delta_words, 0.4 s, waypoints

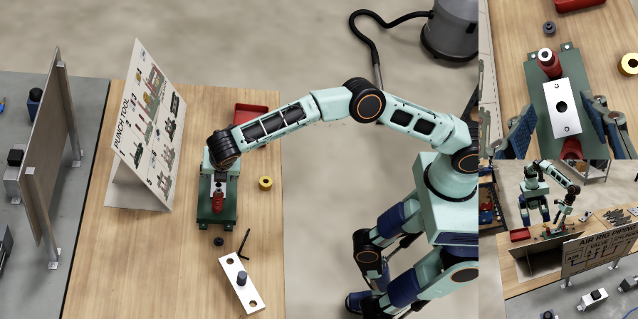R 58 1402 1084, 1 91 42, 100 0 -1, 62. Base. Camera 2410, 6 77 63, 100 -8 0

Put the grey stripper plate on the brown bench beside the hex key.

R down 40 away 4 tipaway 0
